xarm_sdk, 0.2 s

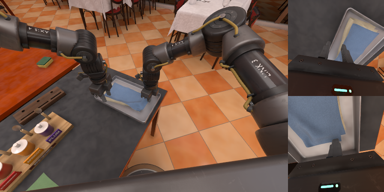R 524 -87 17, 1 0 -100, 81 -58 0, 0. L 518 140 91, -1 0 -100, 90 -43 -1, 35. Base. Head -7 53. Camera 124 -9 586, 60 -7 -80, -12 -99 0
right.set_servo_cartesian([523.9, -87.4, 17.2, 179.8, -0.4, 54.5])
right.set_gripper_position(0)
left.set_servo_cartesian([517.5, 139.9, 91.0, -179.6, 0.1, 64.7])
left.set_gripper_position(270)
base.move(0.0, 0.0, 0.0)
head.move(-6.9, 52.7)

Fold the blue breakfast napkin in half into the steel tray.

right.set_servo_cartesian([524.1, -87.7, 16.1, 179.8, -0.3, 54.5])
right.set_gripper_position(25)
left.set_servo_cartesian([554.9, 135.6, 78.9, -179.9, 0.0, 64.4])
left.set_gripper_position(259)
